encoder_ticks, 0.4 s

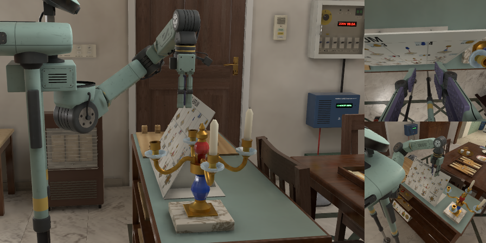R joints -36 113 56 109 54 111 -78, 549 -160 280, -2 -1 -100, -15 -99 1, 36. Torso joints 617. Base. Camera 151 -1523 515, 27 94 -21, 96 -27 2
1636,3338,2684,3283,2658,3310,1157,36,617,0,0,2048

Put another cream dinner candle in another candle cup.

1412,3322,2641,3340,2630,3326,1303,36,618,0,0,2048
